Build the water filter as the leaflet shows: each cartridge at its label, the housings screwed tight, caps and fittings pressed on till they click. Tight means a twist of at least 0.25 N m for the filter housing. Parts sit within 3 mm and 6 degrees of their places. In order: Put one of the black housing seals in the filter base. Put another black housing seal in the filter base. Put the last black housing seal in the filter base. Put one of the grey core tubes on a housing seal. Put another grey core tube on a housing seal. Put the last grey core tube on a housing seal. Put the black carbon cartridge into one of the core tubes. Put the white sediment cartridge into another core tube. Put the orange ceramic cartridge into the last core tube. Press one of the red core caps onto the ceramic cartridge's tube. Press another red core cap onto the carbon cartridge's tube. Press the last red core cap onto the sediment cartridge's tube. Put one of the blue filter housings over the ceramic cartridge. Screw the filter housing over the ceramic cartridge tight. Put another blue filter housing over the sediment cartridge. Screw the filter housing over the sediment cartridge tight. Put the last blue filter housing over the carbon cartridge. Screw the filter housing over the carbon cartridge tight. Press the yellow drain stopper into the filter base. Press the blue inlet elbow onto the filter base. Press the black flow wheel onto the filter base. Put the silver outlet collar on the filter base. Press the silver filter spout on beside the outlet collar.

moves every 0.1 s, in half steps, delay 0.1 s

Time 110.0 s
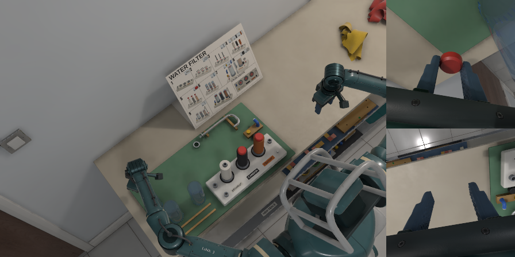C561 R582834445501600500422501438054e651802426 L394866389476597509468501405033e442809318

L550470505500536498500
L556478507500538498500
L568478507500538498500
L584476509500538498500
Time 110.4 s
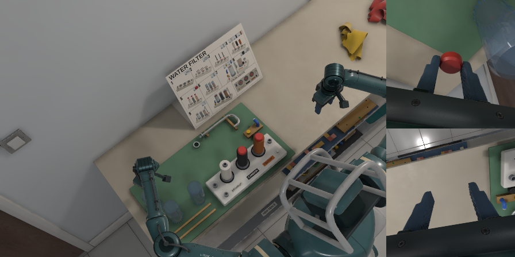C561 R582834445501600500422501438054e651802427 L406859390479597515444501417033e440805311

L592476509500538498500
L596476509498538500500
L596476509498538500500e500482494
L596476509500538498500
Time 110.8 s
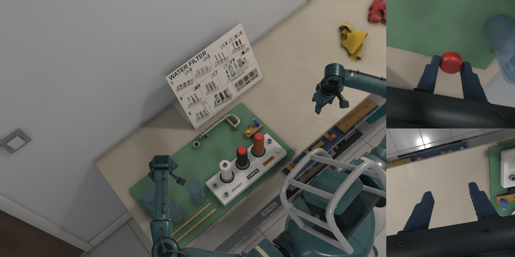C561 R582834445501600500422501438054e651802427 L425854392484597519424500435033e439803307

L596476509500538498500
L598478509500538498500
L598476509500538500500
L596474509500536500500
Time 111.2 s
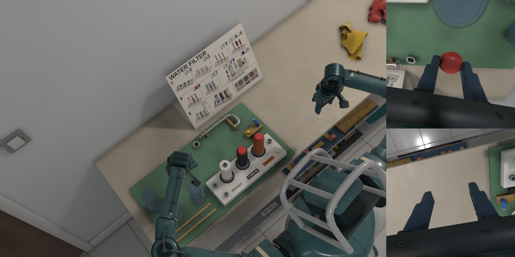C561 R582834445501600500422501438054e651802426 L445849394490597523409500459033e439801307

L596474509500536498500
L596476509500538498500e510482530
L598478507500538500500
L596476507500538500500
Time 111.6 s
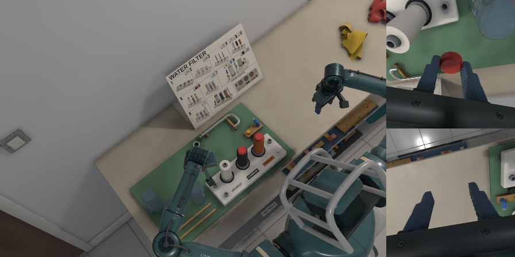C561 R582834445501600500422501438054e651802427 L465844396496597525401500484033e440798311

L592478507498536500500
L572484507500528498500
L550494505500520498500
L526500500
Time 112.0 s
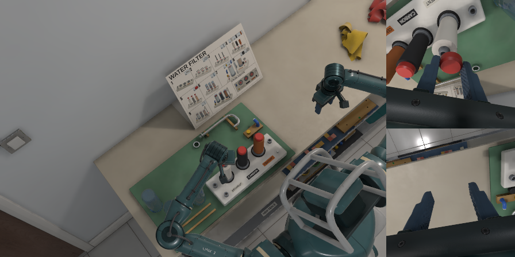C561 R582834445501600500422501438054e651802427 L482840397502597525400500507033e443796319

L510500500500504500500
L500500500
hold
hold
hold
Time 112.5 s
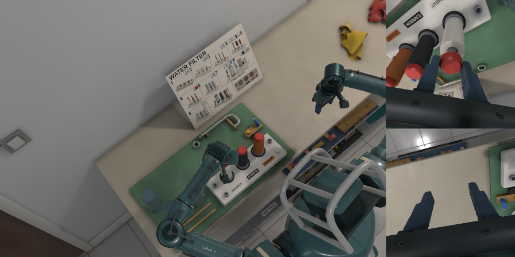C561 R582834445501600500422501438054e651802427 L484840397503597525401500510033e443796320

L500514502
L498530502
L500536502
L500532500
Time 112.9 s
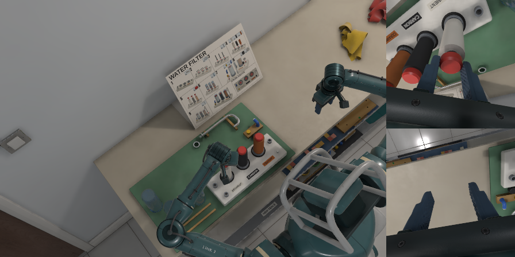C561 R582834445501600500422501438054e651802426 L484844397503597525401500510033e443797320

L500530500e500504500
L500530498e500504500
L498532498e500510502
L498528498
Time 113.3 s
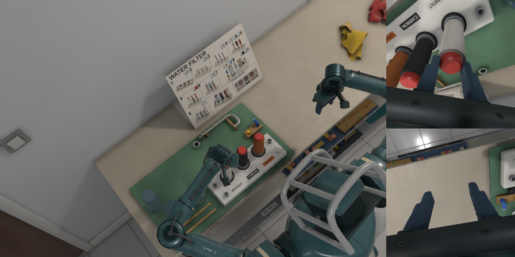C561 R583834444501600500422501438054e651802426 L485846398502596527401500510033e443798320

R498502502 L498510498
L498492498
L500488500
hold
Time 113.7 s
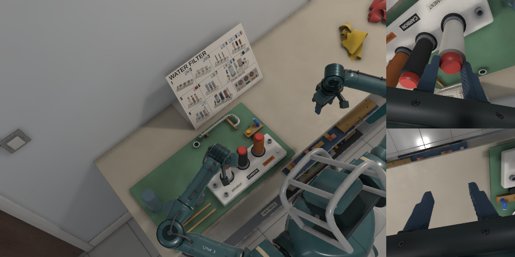C561 R582835445501600500422501438054e651802426 L484845397503597525401500510033e443798320

hold
hold
L500506500
L500512500
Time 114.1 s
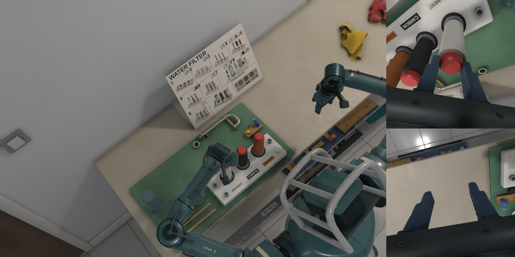C561 R582834445501600500422501438054e651802426 L484845397503597525401500510033e443797320

hold
hold
hold
L498502500500500500537
hold
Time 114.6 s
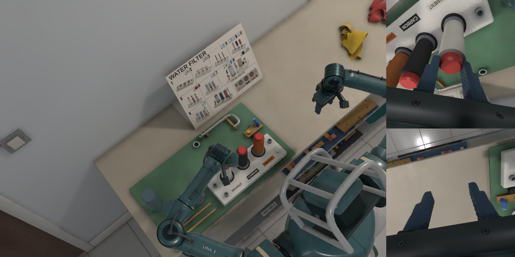C561 R582834445501600500422501438054e651802426 L484846397503597525401500510033e443798320

L500502500
hold
hold
hold
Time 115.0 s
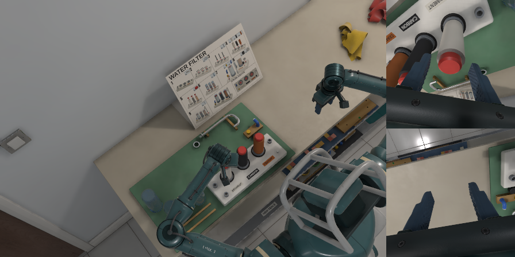C561 R582834445501600500422501438054e651802426 L484846397503597525401500510063e443798320

L500496500
L496478496498498500500
L488462492498494500500
L468468482496482498500
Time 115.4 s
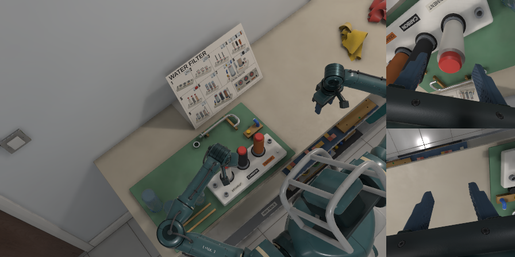C561 R582834445501600500422501438054e651802426 L484845397503597524400500510070e443797320

L450486467490470498500
L440496459488462498500
L439496457488462498500
L437496457488462498500e490494460
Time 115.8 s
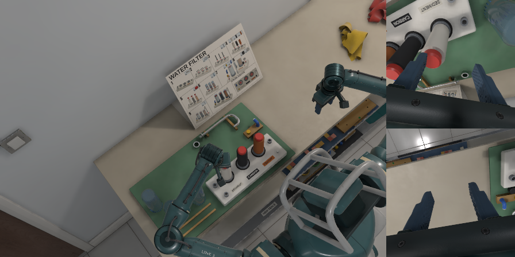C561 R582834445501600500422501438054e651802426 L475840391500598519400502491070e442796314

L439496457488462498500e492492462
L440498459488460498500e494492466
L444500461488462498500
L450510465486462496500
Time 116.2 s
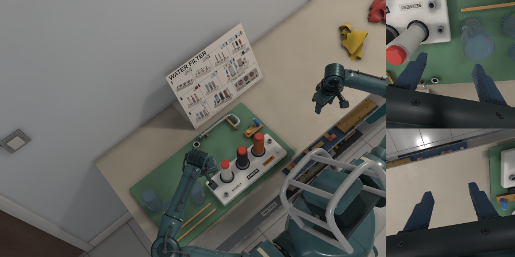C561 R582834445501600500422501438054e651802426 L463840382498599511407502464070e440794306

L460520472488464496500
L474532480490468496500
L488536490494476498500
L496526496
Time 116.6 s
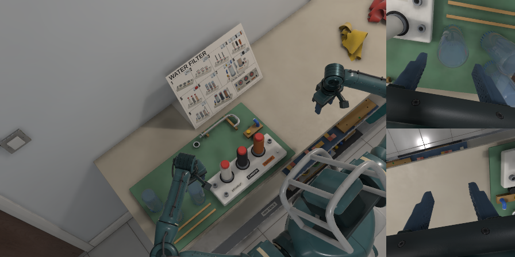C561 R582834445501600500422501438054e651802426 L454843376499600502419501441070e439796302

hold
L500500500500500500500
hold
L500502500
L502520500
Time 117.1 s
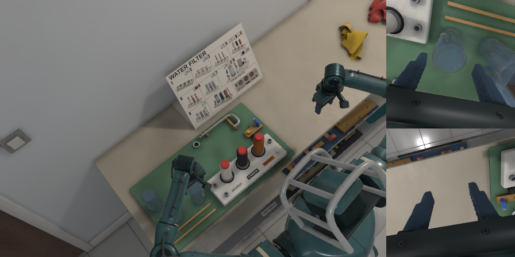C561 R582834445501600500422501438054e651802426 L454847376500600501422500437070e439797302

L502542500
L500564502
L500572502
L500568500e500518504
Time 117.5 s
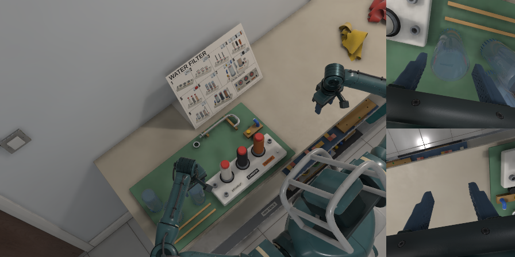C561 R582834445501600500422501438054e651802426 L454854376500600501422500437070e438801302

L500552500e500514504
L500528502
hold
hold
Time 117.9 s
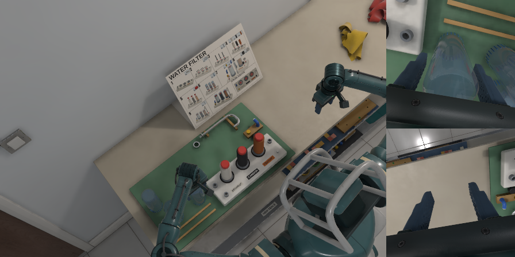C561 R582834445501600500422501438054e651802427 L454865376500600501422500437070e438804303

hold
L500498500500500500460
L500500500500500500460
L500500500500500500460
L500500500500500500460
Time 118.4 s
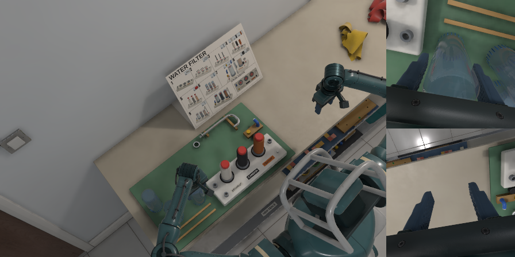C561 R582834445501600500422501438054e651802426 L454865376500600501422500437061e438804303

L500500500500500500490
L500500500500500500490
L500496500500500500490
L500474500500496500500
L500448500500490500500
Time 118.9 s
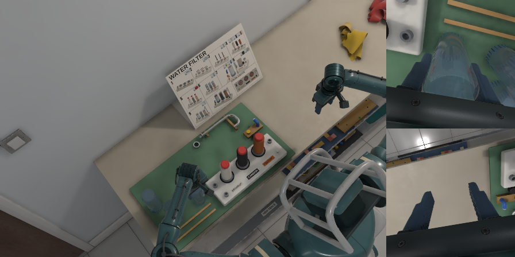C561 R582834445501600500422501438054e651802426 L454865376500600501423500437058e438804303

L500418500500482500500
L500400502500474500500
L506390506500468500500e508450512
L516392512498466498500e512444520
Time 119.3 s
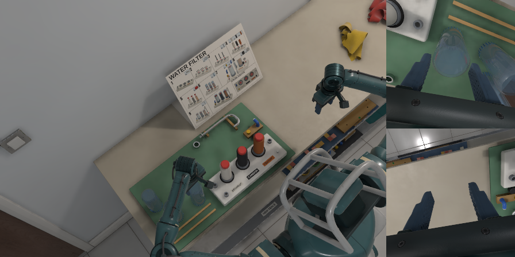C561 R582834445501600500422501438054e651802426 L454847377500600501433501426056e439799302

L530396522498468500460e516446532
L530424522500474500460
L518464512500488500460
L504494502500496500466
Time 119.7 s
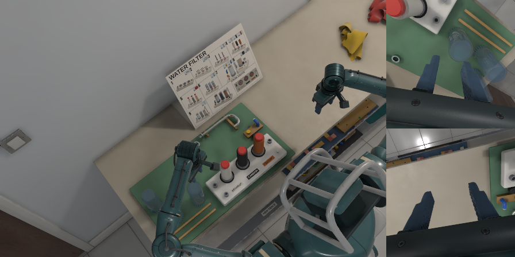C561 R582834445501600500422501438054e651802426 L459829380500600501449501414030e441789308

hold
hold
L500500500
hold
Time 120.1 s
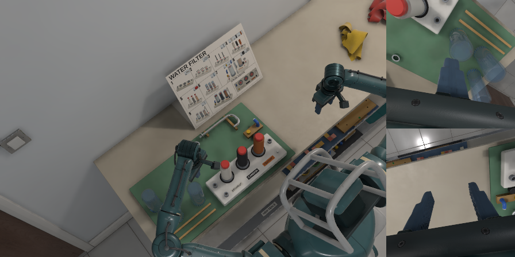C561 R582834445501600500422501438054e651802426 L459829380500600501450501414000e442788308

hold
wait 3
L496512496500506500540
L492526492500514500540
L488542488500524500540
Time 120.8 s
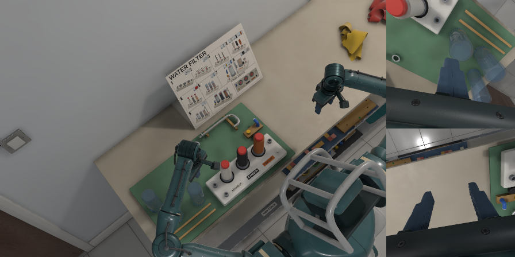C561 R582834445501600500422501438054e651802426 L459829380500600501448501414003e441789308

L484550486500530500540
L482556484500534500540
L482554486500532500540
L486546488500526500500
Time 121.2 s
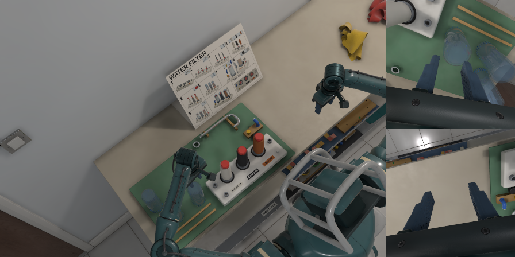C561 R582834445501600500422501438054e651802426 L456839377500600501432501426039e440794304

L490532492500518500500
L494518494500510500500
hold
hold
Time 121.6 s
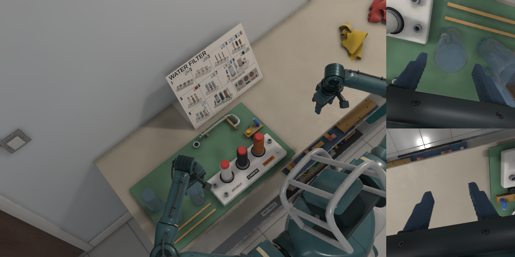C561 R582834445501600500422501438054e651802426 L454846375500600501423500437070e439798302

hold
L500520500
L500542502
L500566500e498520500
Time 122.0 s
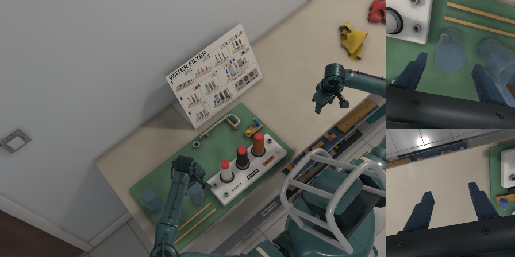C561 R582834445501600500422501438054e651802426 L454848375500600501423501437070e439798301

L500572502e498522500
L498568500e498524498
L500552500e500518504
L500530500e500510502
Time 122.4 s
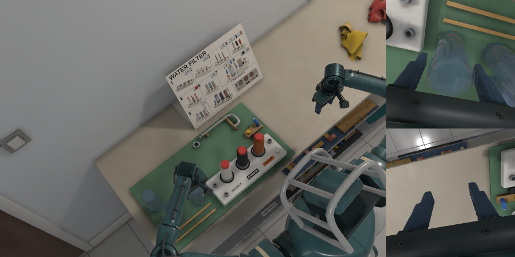C561 R582834445501600500422501438054e651802426 L453862376500600501423501437070e438803302

Le500506502
hold
hold
L498500500500502500460
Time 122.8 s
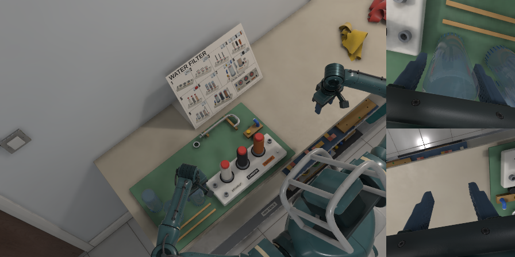C561 R582834445501600500422501438054e651802426 L453865376500600501423500437070e438805302

L500500500500502500460
L500500500500500500460
L500500500500500500460
L500500500500500500490
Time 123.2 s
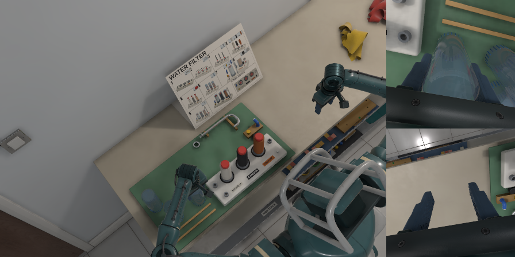C561 R582834445501600500422501438054e651802426 L453865376500600501422501437058e438805302

L500500500500500500490
L500496500500498500490
L500474500500496500500
L500446502500492500500
L500416502500482500500
L502398502500474500500
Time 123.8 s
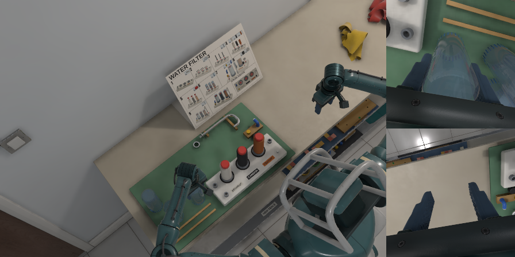C561 R582834445501600500422501438054e651802426 L453860376500600501424501435057e438803302

L506388506500468500500e508448510
L516390512500466500500
L530396520500466500500
L542406531500468500500
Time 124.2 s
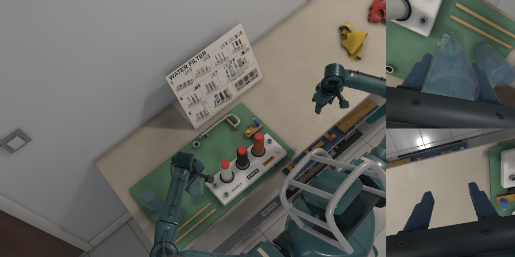C561 R582834445501600500422501438054e651802426 L455838377500600501440501420057e440793303

L550424537500466500500
L556444541500464500500
L563458547500462500500e529462556
L571466553500462500500e535462562
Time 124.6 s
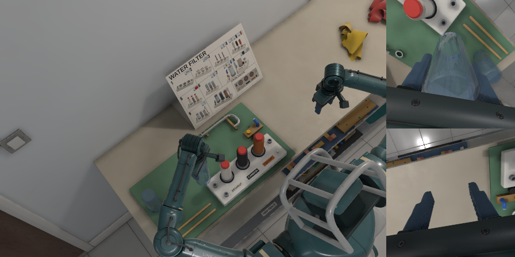C561 R582834445501600500422501438054e651802427 L465822384500600501461501408057e444785313

L579476559500464500500e541468569
L585484563500466500500e547476573
L589488565502466500500e555478575
L591486565502466500500e561478573
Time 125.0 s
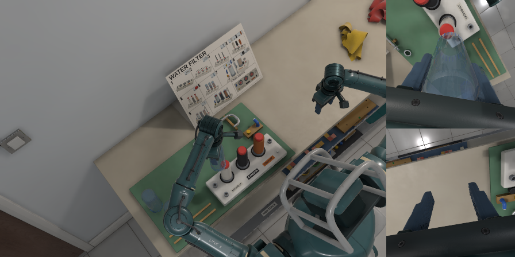C561 R582834445501600500422501438054e651802426 L481817396500600500486500401057e452778328

L591488565502468498500e567480573
L589488565500468498500
L589488565500468500500
L589488565502468500500
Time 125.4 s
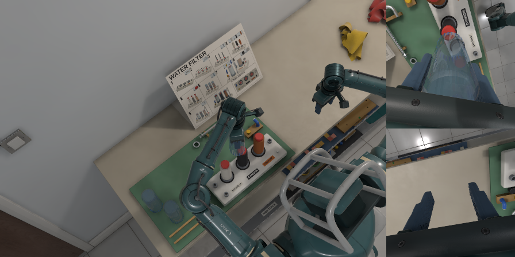C561 R582834445501600500422501438054e651802426 L500814409501600500511500401057e466774343

L579496559502468500500
L565506549502468500500
L542526531500474500500
L522540516500484500500e514512510
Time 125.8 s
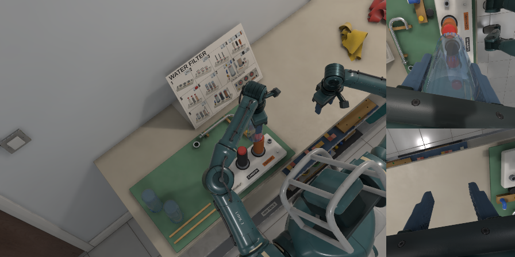C561 R582834445501600500422501438054e651802426 L516813421501600500533500406057e483774355

L508530506500492500500
L502510500
hold
hold
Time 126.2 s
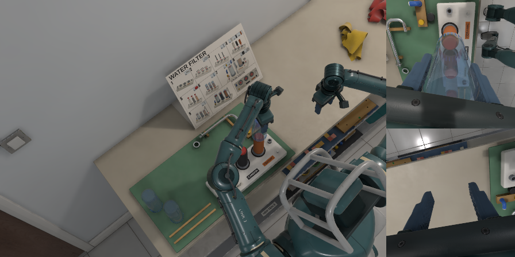C561 R582834445501600500422501438054e651802426 L519819423500600500541500409057e486776357

L498520502500496500500
L498544504500492500500
L498574504500484500500
L498590502500478500500
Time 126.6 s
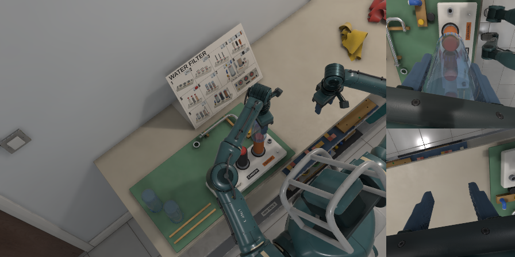C561 R582834445501600500422501438054e651802426 L519823424500600500543500410057e484778358

L500600500500474500500e482538504
L500598498500474498500e484536504
L500584498500478500500
L500566500502484500500
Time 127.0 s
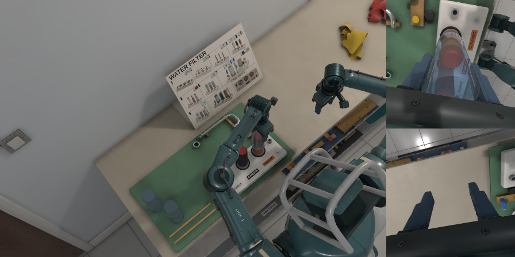C561 R582834445501600500422501438054e651802426 L519843424501600500558500419057e481786359

L502546500
L500530500500498500500
L500514500
L500506500500506500500
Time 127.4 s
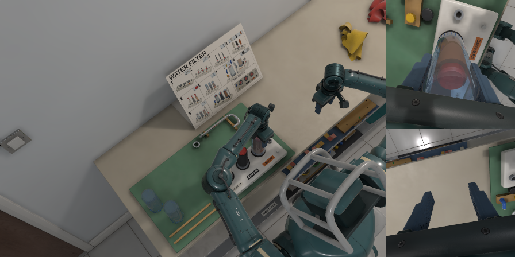C561 R582834445501600500422501438054e651802426 L519854424501600501564500423057e480791360

L498504500500542500500
L498504500500582500500e496510500
L500504500500604500500
L500504500500608500500
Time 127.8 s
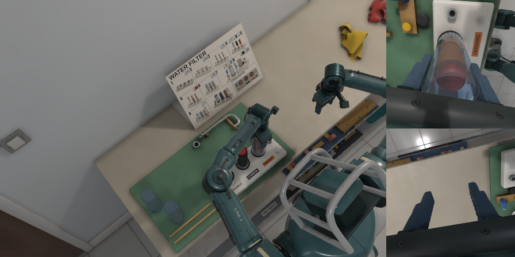C561 R582834445501600500422501438054e651802426 L519854424501600501540500408057e480792360

L500504500500610500500e498508500
L500504500500610500500
L500504500502608500500
L500504500502608500500
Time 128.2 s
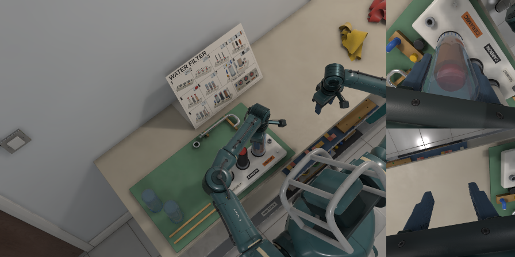C561 R582834445501600500422501438054e651802426 L519854424501600500465501406057e479794360

L500504500502610500500e496508500
L498504500502610500500
L498504500502610500500
L498504500502610500500e494508498
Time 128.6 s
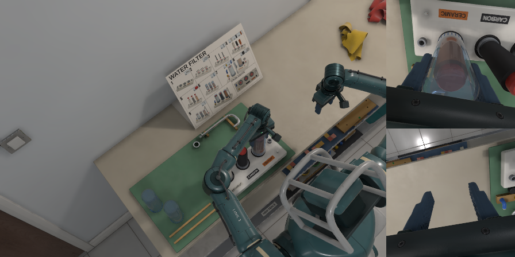C561 R582834445501600500422501438054e651802426 L519854424500600500410501457057e479796360

L500504500502610500500
L498504500502608500500
L498504500502608498500e494506498
L498504500502610498500
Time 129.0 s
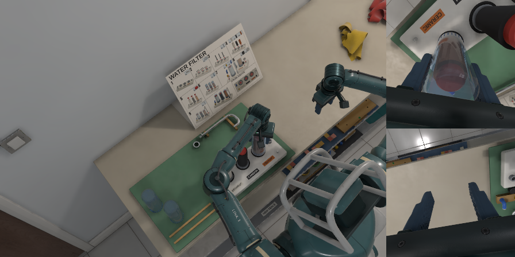C561 R582834445501600500422501438054e651802426 L519854424500600500405500532057e479798360

L498504500502610498500
L498504500500608498500
L498504500500608498500e496506498
L498504500500610498500
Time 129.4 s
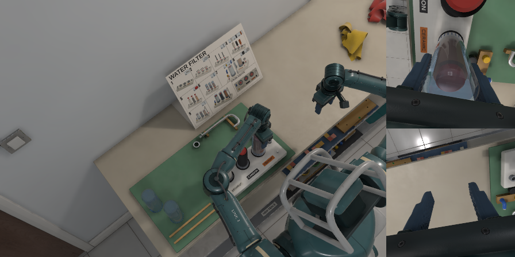C561 R582834445501600500422501438054e651802426 L519855424500600501454500589057e478799360

L498504500500610498500
L498504500500608498500
L498504500500608498500e496504498
L498504500500608498500
